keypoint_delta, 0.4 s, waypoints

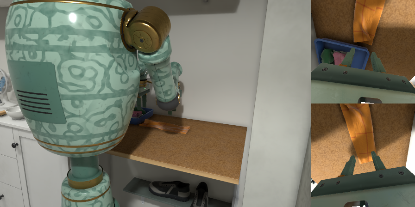R 91 333 1146, 2 100 6, 42 -6 91, 48. L -73 334 1221, 3 100 5, -43 5 -90, 48. Base. Camera 440, 0 25 97, 100 -1 0

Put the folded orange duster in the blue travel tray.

R525534469500499499500499499 L530532466500501499500501499 B500500500
